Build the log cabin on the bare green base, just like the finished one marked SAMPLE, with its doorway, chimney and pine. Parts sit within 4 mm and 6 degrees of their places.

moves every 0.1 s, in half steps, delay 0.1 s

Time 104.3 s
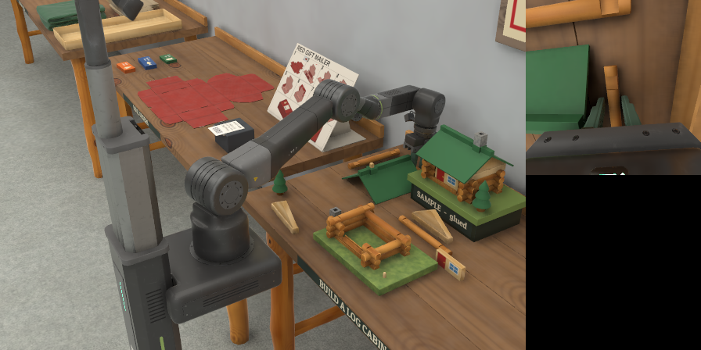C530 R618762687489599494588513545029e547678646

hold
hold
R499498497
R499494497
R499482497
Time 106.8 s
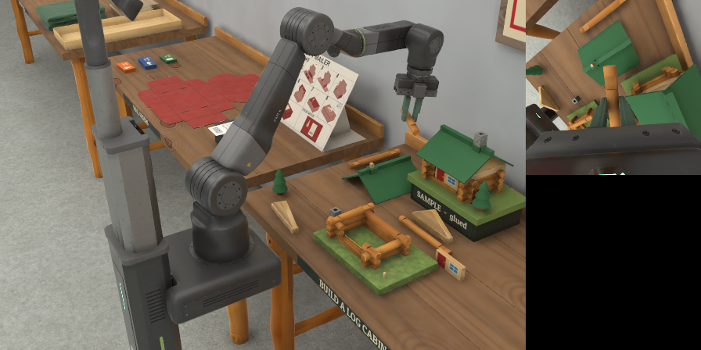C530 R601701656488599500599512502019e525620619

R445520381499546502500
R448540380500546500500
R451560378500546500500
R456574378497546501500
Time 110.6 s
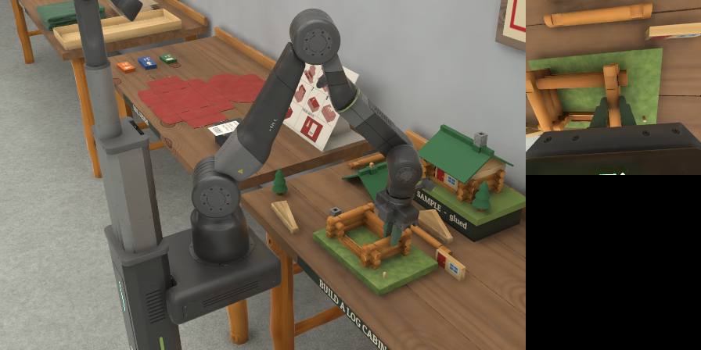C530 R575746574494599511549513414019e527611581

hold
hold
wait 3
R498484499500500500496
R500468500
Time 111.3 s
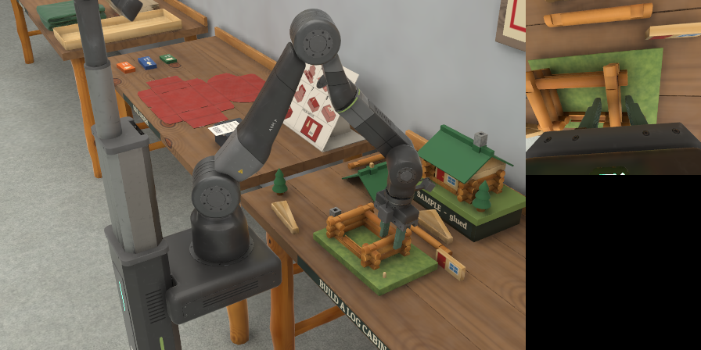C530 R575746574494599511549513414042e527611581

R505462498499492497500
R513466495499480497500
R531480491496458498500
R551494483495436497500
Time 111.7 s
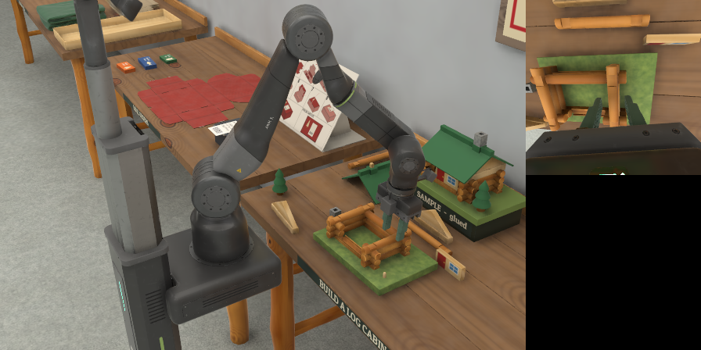C530 R576739574494599510555512417038e523609581

R566502479496418496500
R574506476496406494500
R579518476497402492500
R578528478498404490500
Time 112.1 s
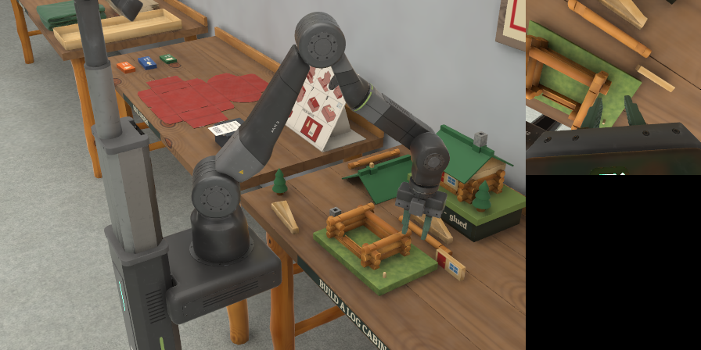C530 R590739569493600503592508463038e531614581

R572534480500410491500
R564532483500420491500
R546522487502442492500
R528512494501464494500
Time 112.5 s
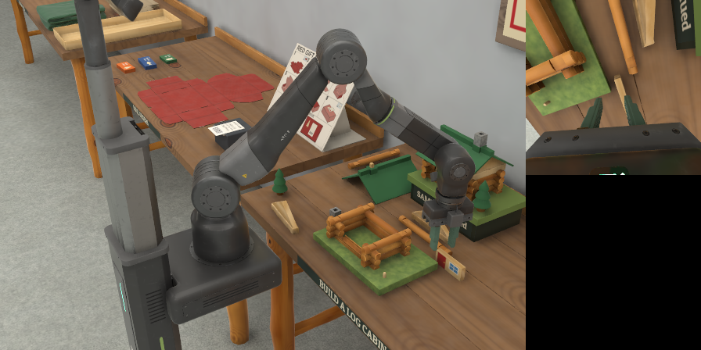C530 R607746565498600500596502530038e542624579

R511504496499482497500
hold
hold
R497512501
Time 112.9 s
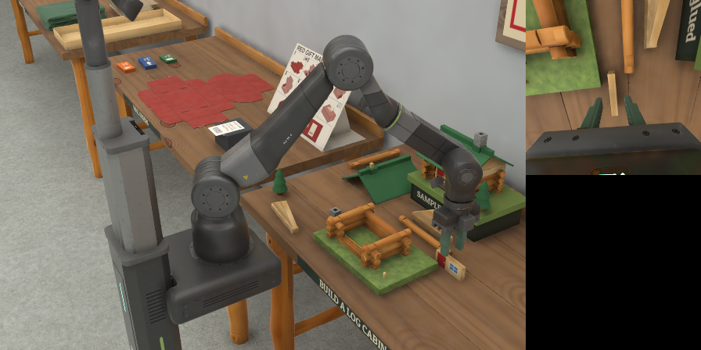C530 R611748564500600500589500546038e545626579

R497526501
R497536501
R498538499
R497530501
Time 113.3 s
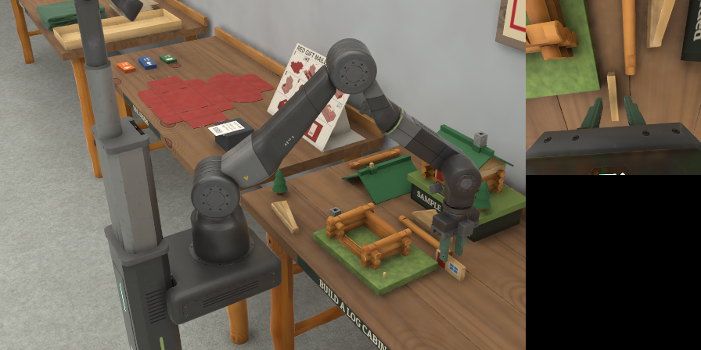C530 R611752564500600500589500546038e547629579

R497516501
R497506501
hold
hold
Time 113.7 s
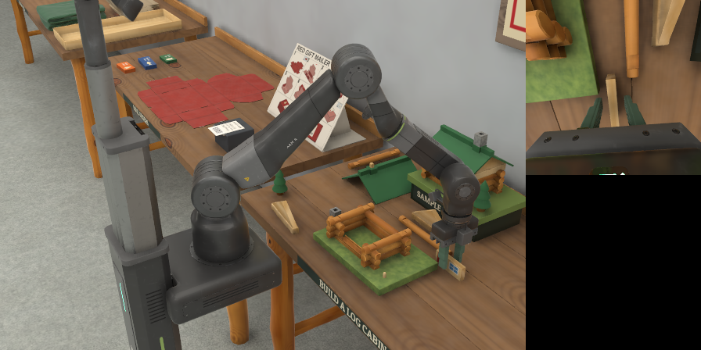C530 R611758563500600500589500545038e549631579

hold
R497498501500498500462
hold
hold
hold
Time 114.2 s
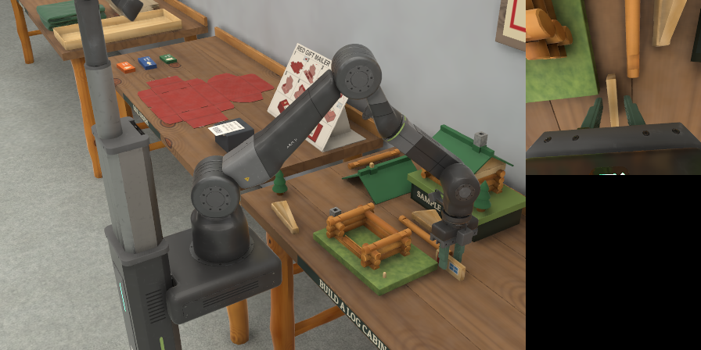C530 R611758563500600500589500546027e549632579

hold
hold
R497492501
R497480501
R497460501
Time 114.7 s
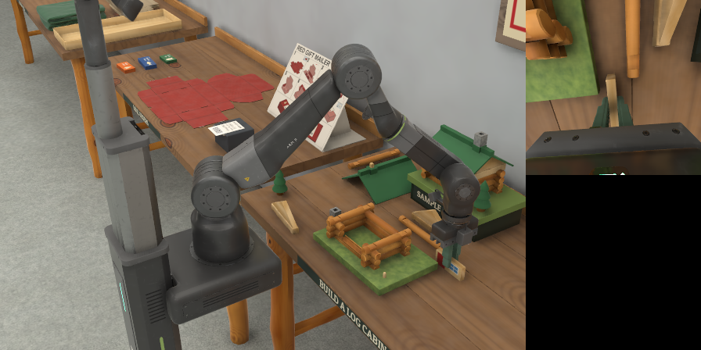C530 R611758563500600500589500546013e549631579

R496436500
R487420505
R468416511
R444428519
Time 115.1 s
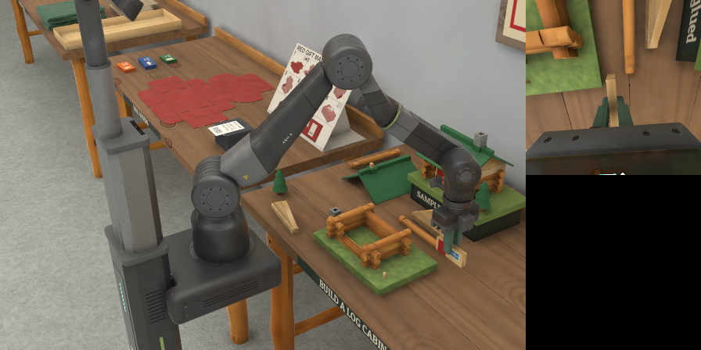C530 R610748563500600500589500546013e543624579

R420446525
R404468533500498500500
R390486537
R383496538502498501500
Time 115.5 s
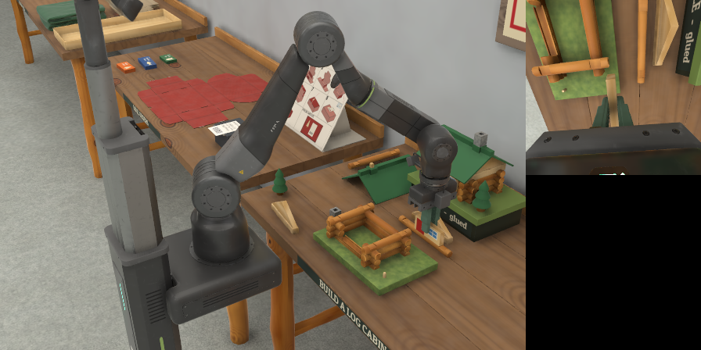C530 R594733569501600500588500547013e527611581

R383498538
R386498537500498500500
R391498535
R407504530499498502500
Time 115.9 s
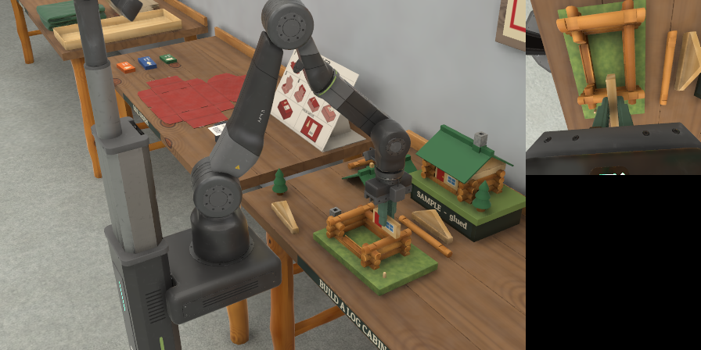C530 R569733577501600500588499548013e510602585

R430510523501498503500
R454516515
R477520506
R490516502
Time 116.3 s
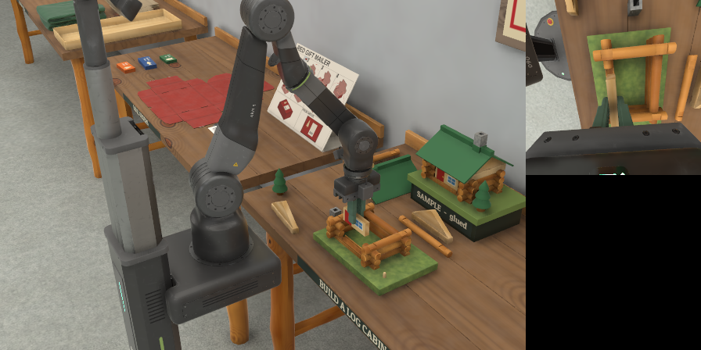C530 R553735583500600500587500549013e502599587

R497508501
hold
hold
hold
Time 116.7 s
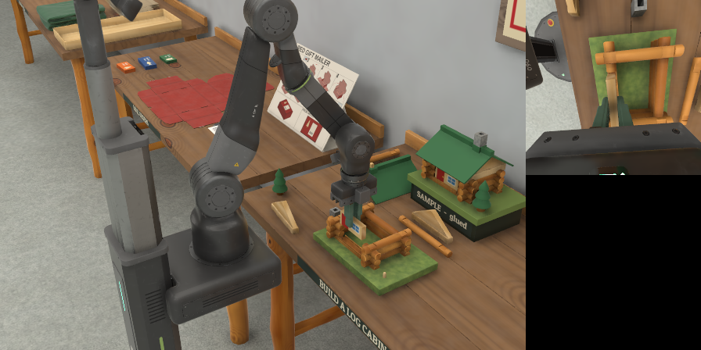C530 R552738583500600500587500549013e504600587

hold
R500498500
R502500501
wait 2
R498498499
hold
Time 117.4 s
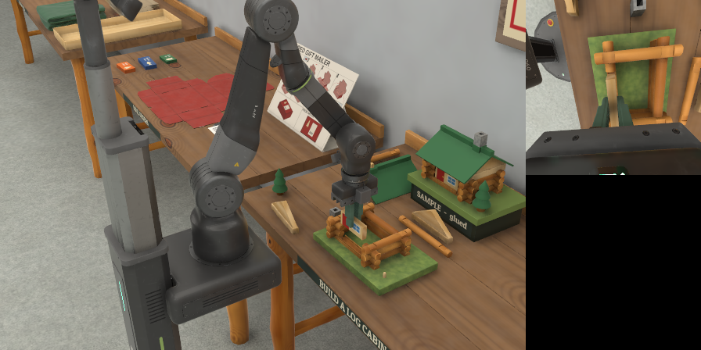C530 R552738583500600500587500549013e504600587

R498500499
R498504499
R498510499
R500518500500498500500
R500522500
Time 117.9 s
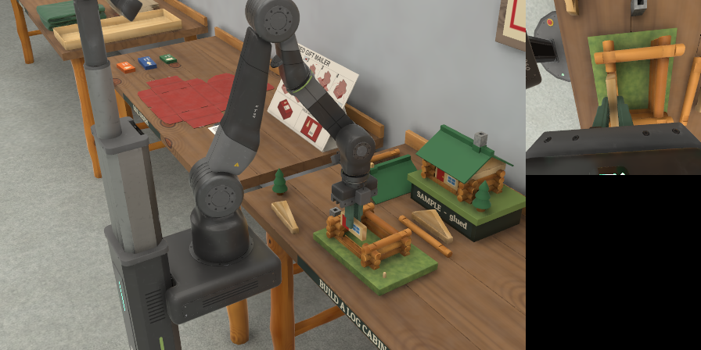C530 R552738583500600500587500549013e505600587

R497524501
R497526501
R498526499
R498524499
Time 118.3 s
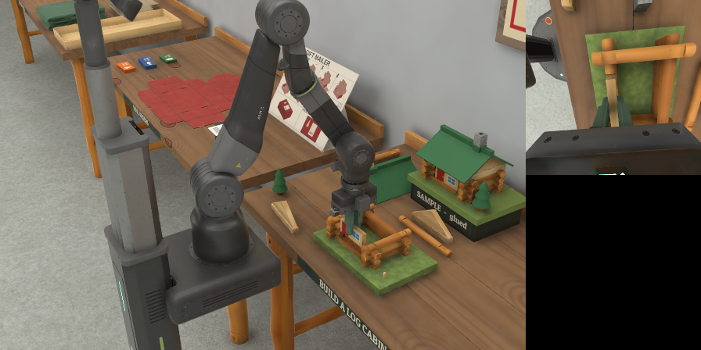C530 R552744583500600500587500550013e511603589

R498520499
R499516502
R499510502
R498504499
